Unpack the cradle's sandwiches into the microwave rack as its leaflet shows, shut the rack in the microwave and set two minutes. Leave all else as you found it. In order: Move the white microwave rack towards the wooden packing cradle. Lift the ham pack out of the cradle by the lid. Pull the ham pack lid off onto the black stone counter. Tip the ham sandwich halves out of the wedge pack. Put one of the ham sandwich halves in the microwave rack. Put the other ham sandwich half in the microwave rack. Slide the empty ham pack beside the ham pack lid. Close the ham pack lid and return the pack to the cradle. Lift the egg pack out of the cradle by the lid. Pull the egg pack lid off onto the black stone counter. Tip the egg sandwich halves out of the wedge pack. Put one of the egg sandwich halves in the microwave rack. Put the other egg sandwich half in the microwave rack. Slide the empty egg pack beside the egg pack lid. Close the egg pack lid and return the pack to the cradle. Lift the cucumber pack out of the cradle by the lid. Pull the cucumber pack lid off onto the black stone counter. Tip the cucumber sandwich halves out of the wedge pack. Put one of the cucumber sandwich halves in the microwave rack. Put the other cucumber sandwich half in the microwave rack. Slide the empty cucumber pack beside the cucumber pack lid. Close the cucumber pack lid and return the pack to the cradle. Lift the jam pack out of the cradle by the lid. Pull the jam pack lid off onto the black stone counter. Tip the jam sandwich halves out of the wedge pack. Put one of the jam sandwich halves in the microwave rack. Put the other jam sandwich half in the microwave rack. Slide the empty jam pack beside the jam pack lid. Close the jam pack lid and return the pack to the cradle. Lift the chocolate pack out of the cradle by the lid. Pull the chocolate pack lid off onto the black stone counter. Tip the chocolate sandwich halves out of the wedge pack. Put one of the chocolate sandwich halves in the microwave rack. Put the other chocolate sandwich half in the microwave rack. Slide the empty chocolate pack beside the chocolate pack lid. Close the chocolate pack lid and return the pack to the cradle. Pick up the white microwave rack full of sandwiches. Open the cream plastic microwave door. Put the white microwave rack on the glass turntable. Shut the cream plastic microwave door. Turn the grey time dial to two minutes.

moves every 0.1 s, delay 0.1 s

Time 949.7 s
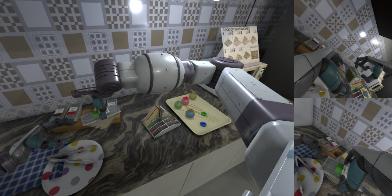C535 R447593356492600496449499586026t524526634i525589636m509555582e578549365 L419602336592511538538500407082t521493653i530391655m506390654e398644188 E466535

R506504488500508499500t501520493i503481492m500500499 L509507504
R504503492500505499500 L506505502501500498500
R502501496499502499500t501521492i503480491m500501499
R501501499499501499500
Rt501522492i504479491m500500498
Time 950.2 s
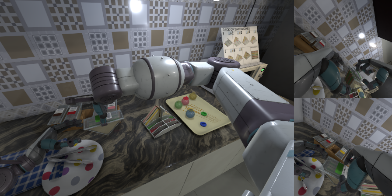C535 R451595350492600497460500592026t524526634i525589636m509556581e576549366 L425605338593505538538500407082t521493653i530391655m506390654e404648189 E466535

R500500500
hold
hold
hold
L508502504500500498500
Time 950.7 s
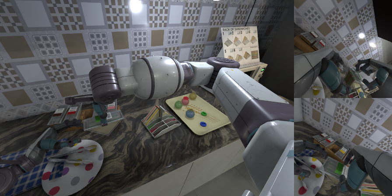C535 R451595350492600497461500592026t524526634i526589636m509555579e575549366 L425605338592505538538500407082t521493653i530391655m506390654e404648189 E466535

L517505508501500497500
L527506512501500496500
L532505514501499497500e522510511
L534502514e520509513
L532501513e516506512
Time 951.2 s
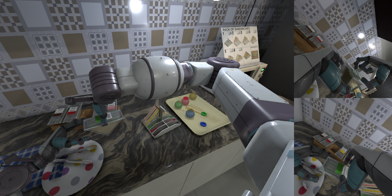C535 R451595350493600497461500592026t524526634i526589636m509555579e575549366 L434607342593500538538500407082t521493653i530391655m506390654e411652193 E466535

L525500511
L518500508
L511501505
L507501502
L503499501
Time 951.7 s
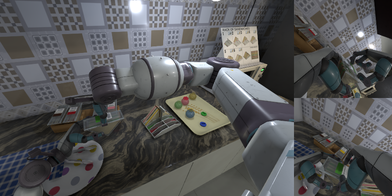C535 R451595350493600497461500592026t524526634i526589636m509555579e575549366 L446607347592500538538500408082t521493653i530391655m506390654e416654197 E466535

L501500500
hold
hold
L500500500t500495500i500503500m500503500
Lt500493500i500505500m500505500
Lm500505500
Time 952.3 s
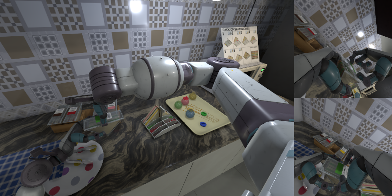C535 R451595350493600497461500592026t524526634i526589636m509555579e575549366 L447607348592500539539500408081t521493653i530391655m506391654e417654198 E466535

Rt503522492i503478491 Lt500494500i500505500m500505500
Lt500495500i500505500m500505500
Li500505500m500505500
Lt500496500i500505500m500505500
Lt500496501i500505500m500505500
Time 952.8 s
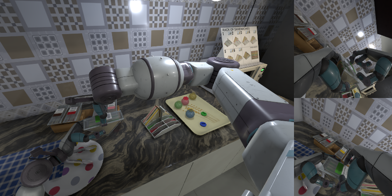C535 R451595350493600497461500592026t525526634i525589636m509555579e575549366 L447607348592500538538500408064t522484653i530399655m506399654e417654198 E466535

Li500505500m500505500
Lt500496500i500505500m500505500
R500499500501500500500 Lt500501500i500501500m500501500
Lt501487498i500508499m500504499
Lt502472495i500517497m500508498
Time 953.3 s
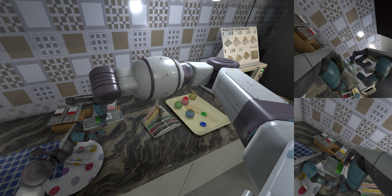C535 R451595350493600497460500592026t525526634i525589636m509555579e575549366 L447607348592500539539500408056t522481653i530404655m506404655e417654198 E466535

R500500500 Lt503461489i499525494m500513496
Lt503463490
Lt503462489i499527493m500515496
Li500527494
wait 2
Rt500512497i502489496
Rt499500500i500499500
Rt500499500i500501500
hold
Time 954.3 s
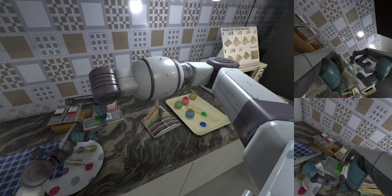C535 R451595350493600497461499592026t525526634i525589636m509555579e575549366 L447607348592500539539500408051t521477653i530406655m505405654e417654198 E466535

Rt501498500i500502500
Rt500496501i500504500m500499505
Rt499498500m500500507
Rt499499499i499502499m500500507
Rm500500508
Ri500499499m500500506
